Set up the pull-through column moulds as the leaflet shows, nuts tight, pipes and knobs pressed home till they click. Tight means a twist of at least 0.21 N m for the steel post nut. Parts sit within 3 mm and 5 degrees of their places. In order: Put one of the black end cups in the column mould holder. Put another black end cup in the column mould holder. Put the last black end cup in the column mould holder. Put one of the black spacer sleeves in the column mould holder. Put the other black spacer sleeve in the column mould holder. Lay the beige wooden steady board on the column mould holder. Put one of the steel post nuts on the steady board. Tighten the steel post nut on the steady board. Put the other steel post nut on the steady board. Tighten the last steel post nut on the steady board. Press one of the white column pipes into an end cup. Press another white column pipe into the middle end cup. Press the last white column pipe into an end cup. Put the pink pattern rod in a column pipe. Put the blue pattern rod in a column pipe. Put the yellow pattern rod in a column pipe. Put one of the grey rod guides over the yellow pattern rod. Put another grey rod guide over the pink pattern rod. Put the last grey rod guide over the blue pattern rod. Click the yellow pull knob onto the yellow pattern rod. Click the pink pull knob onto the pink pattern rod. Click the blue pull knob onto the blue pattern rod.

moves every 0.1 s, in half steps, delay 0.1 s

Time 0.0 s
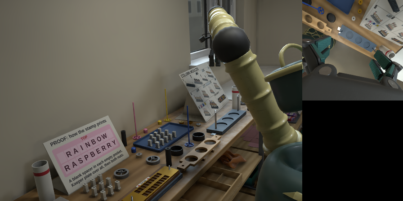C515 R579552594499600499542501591112e564517477

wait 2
Re498492500
R500502500e495482497
Re493474496
Re491472496
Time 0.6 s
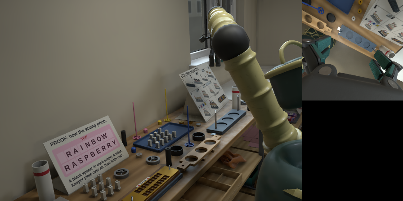C515 R579552594499600499542501591112e563516476

Re491470496
Re491468496
Re490470498
R499498498e492474498
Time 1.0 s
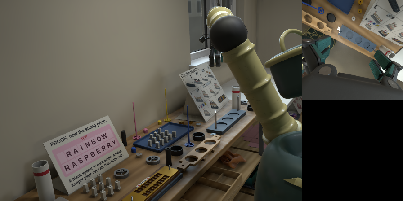C515 R579553594499600499542501591112e562509476

Re494480499
R500496500
hold
hold
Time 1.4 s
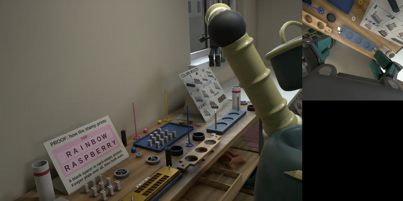C515 R579552594499600500542501591112e560505475

hold
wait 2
Re504492499
Re526482494
Re550472492
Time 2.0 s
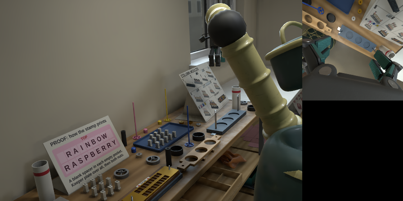C515 R579552594499600499542501591112e561504475

Re562472491
Re564472493
Re565474496
Re565476496
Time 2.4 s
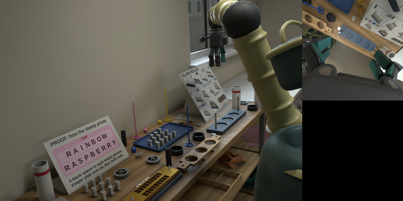C515 R579552594500600499542501591112e573499474

Re566478498
Re567480503
Re549486502
hold
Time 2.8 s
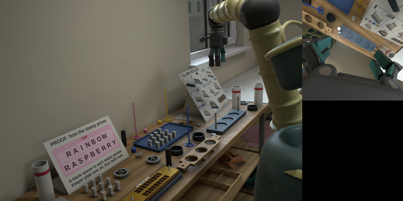C515 R579552594500600499542501591112e587494474

hold
hold
hold
R500500500
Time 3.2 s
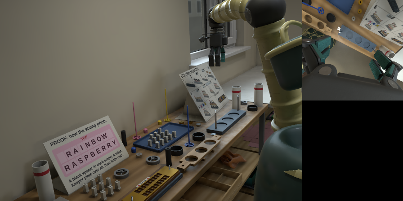C515 R579552594500600499542501591112e589493474

hold
hold
Re500492498
hold
Re498486500
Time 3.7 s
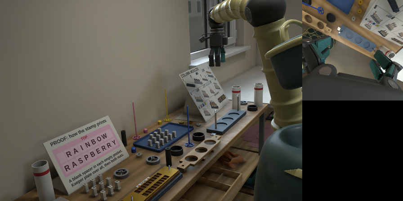C515 R579552594500600499542501591112e589493474

Re498484500
Re498480500
Re496482499
Re496480499
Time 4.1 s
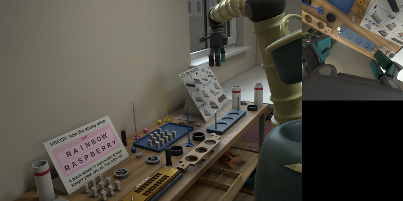C515 R579552594500600499542501591112e589489474

Re498478500
R500500500e498476501
Re496474501
Re496470501
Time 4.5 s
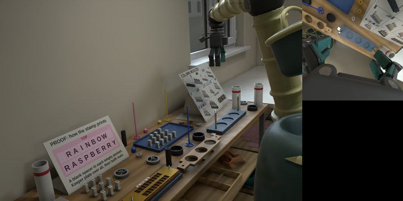C515 R579552594499600499542501591112e588485474

Re496468501
Re495468503
Re495468503
Re495464503
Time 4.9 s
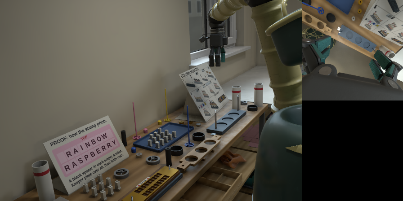C515 R579552594500600499542501591112e587478475

Re495462505
Re495462505
Re494462507
Re494460507
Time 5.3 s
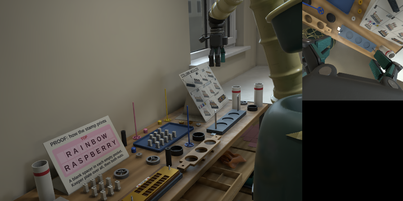C515 R579553594500600499542501591112e586470476

R500500498e496460509
Re496460509
R500500500e495460511
Re495460511
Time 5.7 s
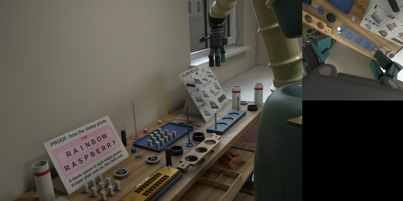C515 R580553594500600499542501591112e585462478

R498500500e495460511
Re495462511
Re495462511
Re495462513
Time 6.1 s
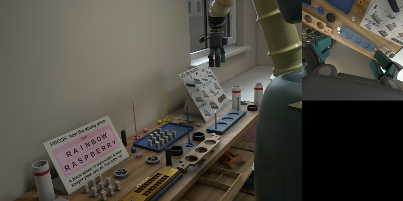C515 R579553594500600499542501591112e584453481

Re495462513
Re494462515
Re494462515
Re496462517
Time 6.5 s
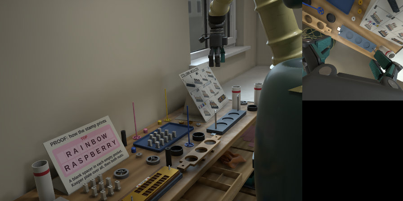C515 R579553594500600499542501591112e583445484

Re496462517
Re496462517
Re496462517
Re495464519
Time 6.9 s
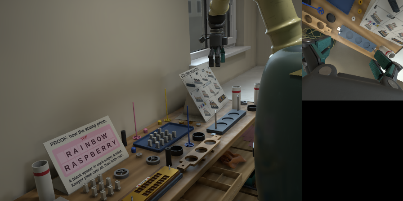C515 R579553594500600499542501591112e582437488

Re495464519
R500498500e495464521
Re495464521
Re497464522
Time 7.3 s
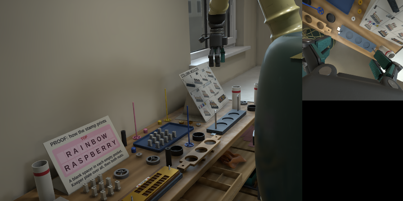C515 R579553594500600499542501591112e580429493

Re496464524
Re496464524
R498498500e496466524
Re496466526
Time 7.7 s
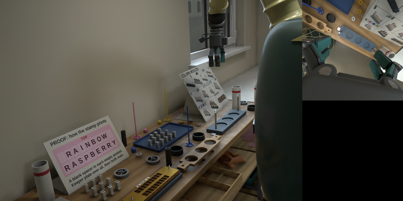C515 R579553594500600499542501591112e579422498

Re498466526
Re498466526
Re498468526
Re498472524
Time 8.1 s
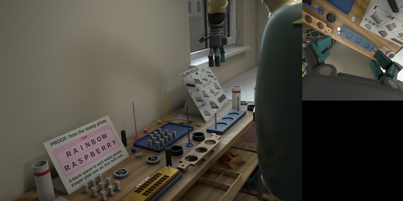C515 R579552594500600499542501591112e579414504

Re497476520
Re498480518
Re500480516
Re500482516
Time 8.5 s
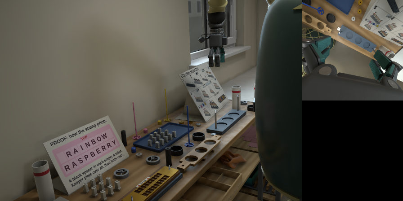C515 R579553594500600499542501591112e578409509

Re499484514
R498498500502498500500e499486512
Re499488510
hold
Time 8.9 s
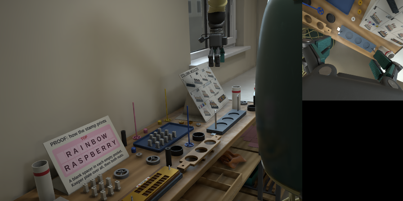C515 R579552594500600500542500591112e578406512

Re500492508
hold
hold
R500498498
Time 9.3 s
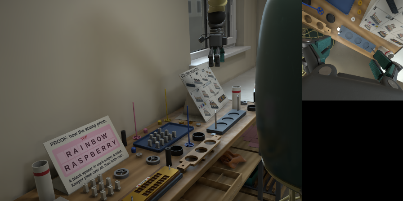C515 R579553594500600500542500591112e577404514

hold
hold
hold
R500500500
Re499494510
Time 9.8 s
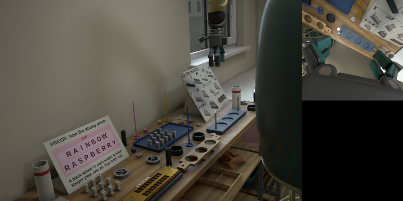C515 R579552594500600500542500591112e578404514

hold
R500500498e499486518
Re500482525
Re499478529
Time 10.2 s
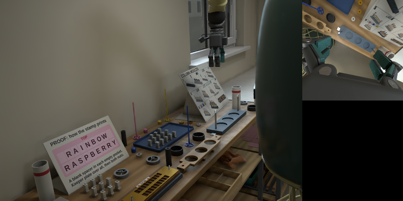C515 R579552594500600500542500591112e577402516

Re498480531
R498500500e500478533
Re501476535
R500500500500500502500e501476537
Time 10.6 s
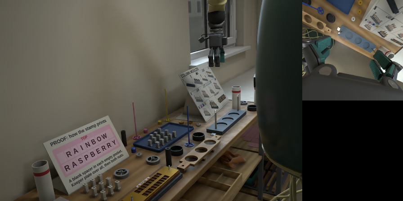C515 R579553594500600500542500591112e577397522

Re501476537
Re503476536
Re502476533
Re502480532
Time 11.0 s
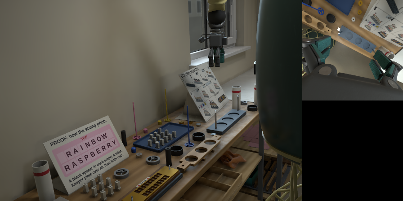C515 R579553594499600499542501591112e577392530

Re501482527
R499498498e503486521
R498496500e502488517
Re501490511
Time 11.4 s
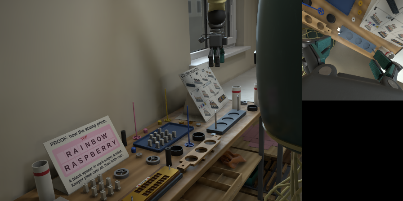C515 R579553594499600499542501591112e577389537

hold
hold
R499502496500502500500
R487518484500512500500
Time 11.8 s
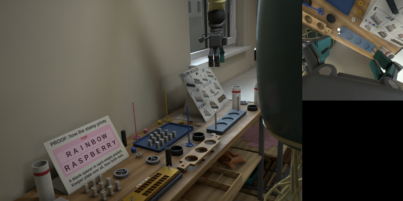C515 R579553594499600500542501591112e577388538

R472538470500522500492
R461558459500530500500
R455568451500536500483
R454572447500538500500
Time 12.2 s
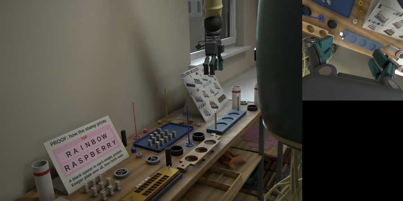C515 R573562587500600500557501582100e572392541

R454570447500538500492
R452570447500538502500
R451570448500538502491
R453570449500538502500
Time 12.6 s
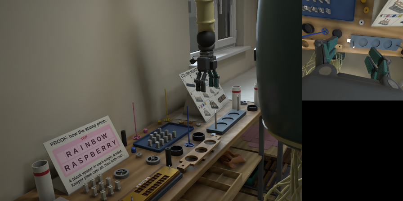C515 R564576577500600500576500565087e563402547

R453570449500538502496
R453570449500538502500
R453570449500538502500
R459568457500534502500e520570575
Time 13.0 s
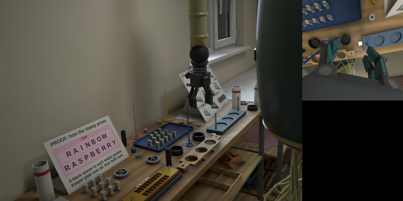C515 R553594565500600500593500537076e558414556

R467570467500526502500e534580585
R482580481500514502500e546596594
R495588495e546606588
R500574502e537590567
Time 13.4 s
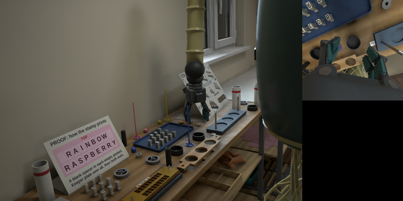C515 R547610558501600500598499522076e562431572

R500550500e526562544
R498522500
hold
hold
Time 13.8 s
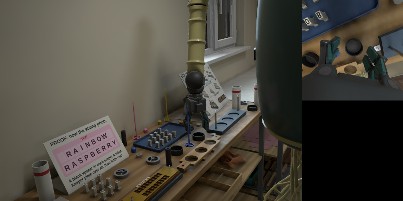C515 R547620559500600499598500522076e566445582

R502500500
hold
hold
hold
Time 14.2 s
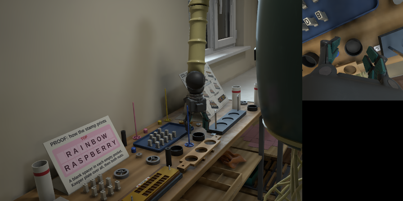C515 R547620559500600499598500522076e567445582

hold
hold
R505514495
R508528492500500500493
